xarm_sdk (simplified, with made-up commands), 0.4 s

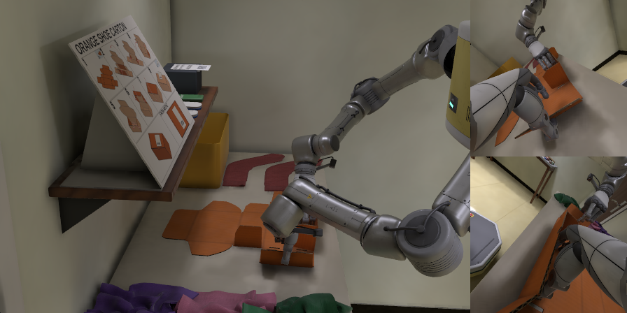R 458 -186 17, 2 2 -100, 9 100 2, 100, tips 9 -8 133, 25 109 136, 7 108 135, -11 109 131. L 537 40 51, -3 -23 -97, 12 97 -23, 31, tips 13 -13 126, 17 -74 124, 6 -47 80, -11 -43 71. Base. Camera 673 1338 803, 0 -94 -35, -100 -1 1
right.set_servo_cartesian([458.3, -186.0, 16.5, 178.6, 1.0, 174.6])
right.set_gripper_position(820)
right.move_thumb(9.2, -7.5, 132.9)
right.move_index(24.8, 109.0, 135.5)
right.move_middle(6.7, 108.4, 134.9)
right.move_ring(-11.4, 109.2, 131.3)
left.set_servo_cartesian([536.7, 39.6, 51.3, -166.6, 0.1, 172.7])
left.set_gripper_position(257)
left.move_thumb(13.2, -13.4, 126.0)
left.move_index(17.4, -74.5, 123.5)
left.move_middle(6.3, -47.4, 79.7)
left.move_ring(-10.7, -43.3, 71.1)
base.move(0.0, 0.0, 0.0)

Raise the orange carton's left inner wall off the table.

right.set_servo_cartesian([455.3, -187.7, -2.0, 181.1, -0.2, 174.6])
right.set_gripper_position(850)
right.move_thumb(9.2, -6.0, 133.6)
right.move_index(24.8, 109.1, 135.5)
right.move_middle(4.8, 120.4, 135.9)
right.move_ring(-11.4, 109.7, 131.3)
left.set_servo_cartesian([539.7, 42.0, 49.3, -166.6, 0.1, 172.7])
left.set_gripper_position(221)
left.move_thumb(13.2, -14.4, 126.0)
left.move_index(18.6, -67.0, 123.7)
left.move_middle(6.3, -47.4, 79.9)
left.move_ring(-10.7, -43.5, 70.9)
base.move(0.0, -0.1, 0.0)
